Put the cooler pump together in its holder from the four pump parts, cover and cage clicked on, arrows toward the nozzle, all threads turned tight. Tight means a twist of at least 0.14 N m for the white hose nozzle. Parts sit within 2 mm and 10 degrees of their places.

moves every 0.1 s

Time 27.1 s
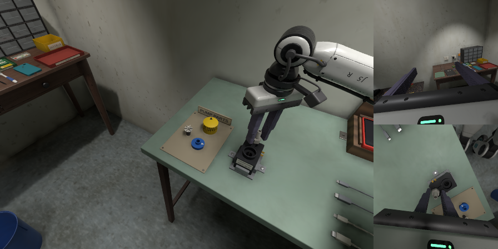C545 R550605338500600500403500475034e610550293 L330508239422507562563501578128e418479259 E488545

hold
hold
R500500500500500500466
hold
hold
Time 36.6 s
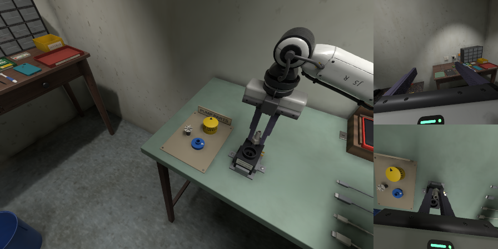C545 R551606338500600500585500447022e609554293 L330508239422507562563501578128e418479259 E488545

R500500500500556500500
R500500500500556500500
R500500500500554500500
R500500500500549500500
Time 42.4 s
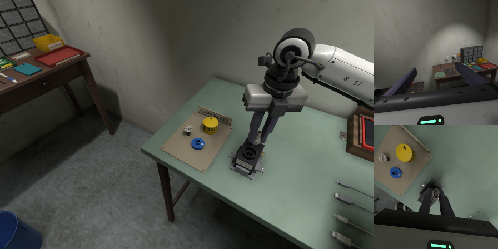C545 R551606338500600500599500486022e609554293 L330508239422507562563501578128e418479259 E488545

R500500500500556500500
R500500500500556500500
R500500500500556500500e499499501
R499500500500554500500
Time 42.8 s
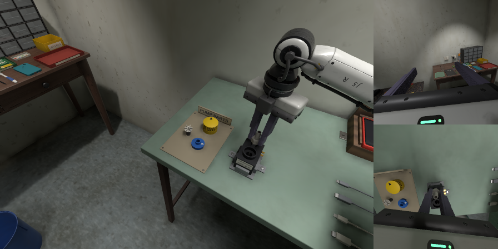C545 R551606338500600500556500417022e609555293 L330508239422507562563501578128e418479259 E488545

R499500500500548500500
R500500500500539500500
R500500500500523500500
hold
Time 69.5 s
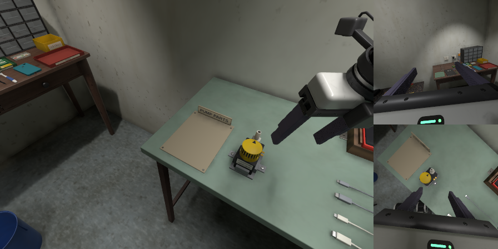C545 R559579315496596527600504502085e628538271 L330507239422507562563501578128e418479259 E488545

hold
hold
hold
hold
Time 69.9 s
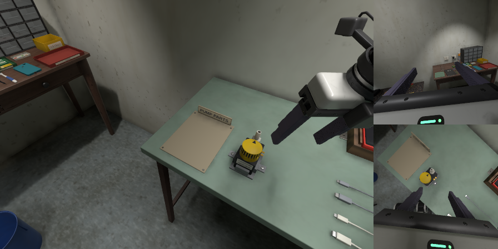C545 R559579315496596527600504502085e628538271 L330507239422507562563501578128e418479259 E488545

done
